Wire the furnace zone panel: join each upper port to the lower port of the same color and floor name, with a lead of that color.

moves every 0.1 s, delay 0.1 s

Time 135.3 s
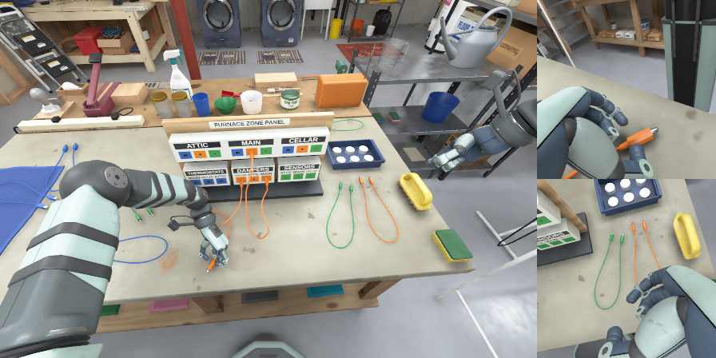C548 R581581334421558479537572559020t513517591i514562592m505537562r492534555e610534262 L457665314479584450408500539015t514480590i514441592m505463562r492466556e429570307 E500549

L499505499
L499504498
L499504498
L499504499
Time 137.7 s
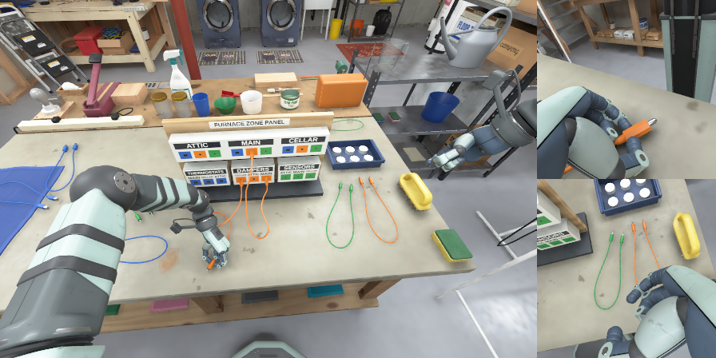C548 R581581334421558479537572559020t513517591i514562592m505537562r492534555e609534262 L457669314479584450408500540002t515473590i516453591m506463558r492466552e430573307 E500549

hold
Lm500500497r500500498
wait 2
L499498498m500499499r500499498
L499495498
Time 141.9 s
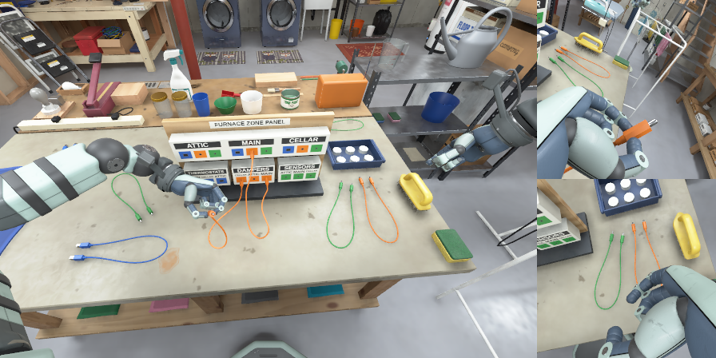C548 R581581334421558479537572559020t513517591i514562592m505537562r492534555e610534262 L469598314546528416417478448003t514473591i515452592m506462553r492464547e390566282 E500549

L507480501488485502500
L509485503488485501500
L511489504488485500500
L512492504488485499500
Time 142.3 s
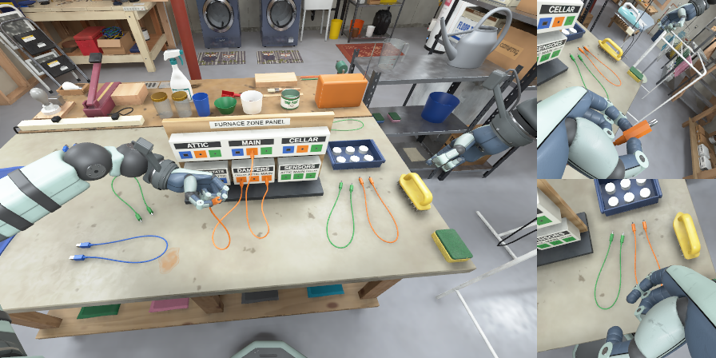C548 R581581334421558479537572559020t513517591i514562592m505537562r492534555e610534262 L473590316563515424431466436003t514473591i515452592m506462553r492464547e385570276 E500549

L512494505488485499500
L512494505488485500500
L512494505487486500500
L512494505488486499500
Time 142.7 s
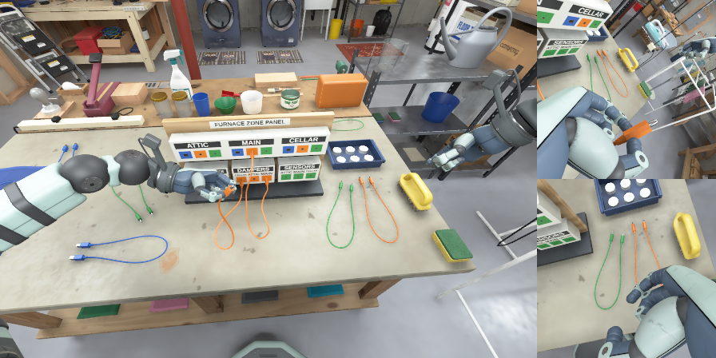C548 R581581334421558479537572559020t513517591i514562592m505537562r492534555e610534262 L479587319579501439446454430003t514473591i515452592m506462553r492464547e383573273 E500549

L513495505488485499500
L513494505488485500500
L512494505488485500500
L513494505488485499500
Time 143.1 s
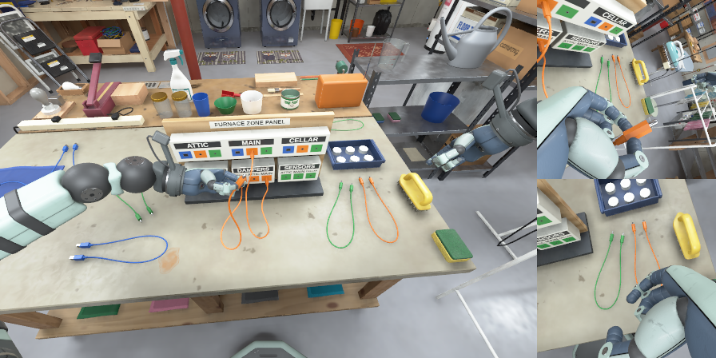C548 R581581335421558479537572559020t513517591i514562592m505537562r492534555e610534262 L485584323590491458461441429003t514473591i515452592m506462553r492464547e382575272 E500549

L513494505488485499500
L513494504488486500500e504500507
L513494504488486500500e505499509
L513494505488485500500e507498511
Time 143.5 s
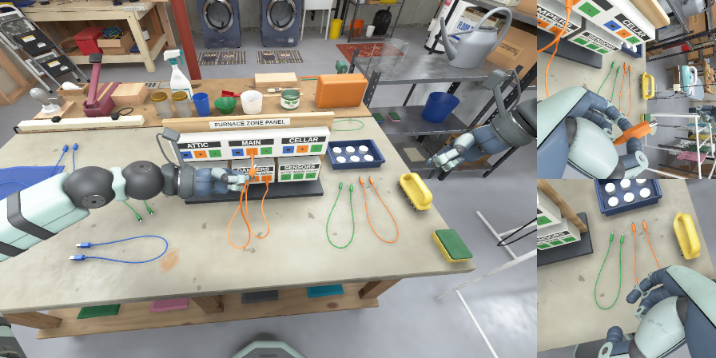C548 R581581335421558479537572559020t513517591i514562592m505537562r492534555e610534262 L491582326597484482476429434003t514473591i515452592m506462553r492464547e383574273 E500549

L514494505488485500500
L514495506488486500500
L516500507487486500500
L519508510487487499500
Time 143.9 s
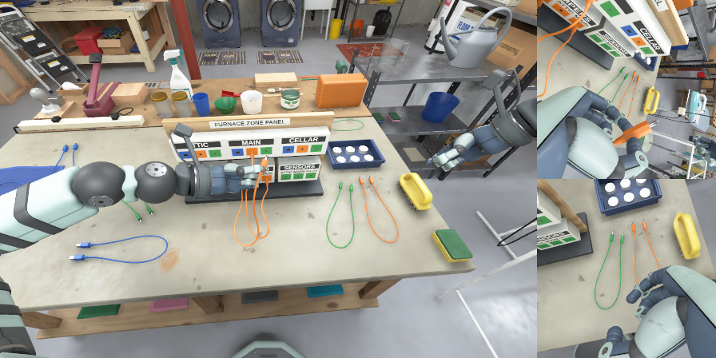C548 R581581335421558479537572559020t513517591i514562592m505537562r492534555e610534262 L498580330598482507489417445003t514473591i515452592m506462553r492464547e387572279 E500549

L521517514486488499500
L524527518485489499500
L527534520484490499500
L529536522484490498500
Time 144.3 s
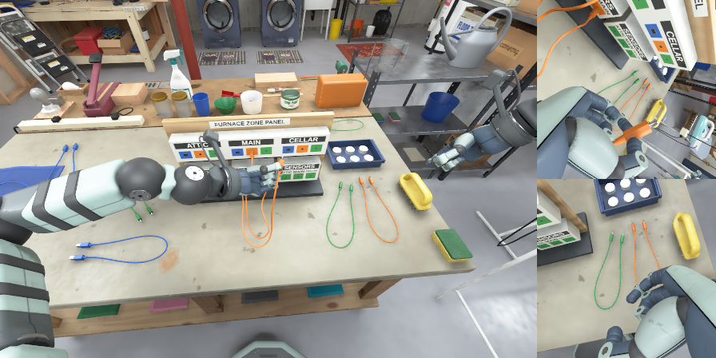C548 R581581335421558479537572559020t513517591i514562592m505537562r492534555e609534262 L508589338595484528495407464003t514473591i515452592m506462553r492464547e396572290 E500549

L529537522484490498500t501494498m500500501e537518524
L528537522484491498500t501493497i501506497e537520520
L527536522485491498500t501492496i501507496
L523531524487492499500t501491496i502508496m500500499
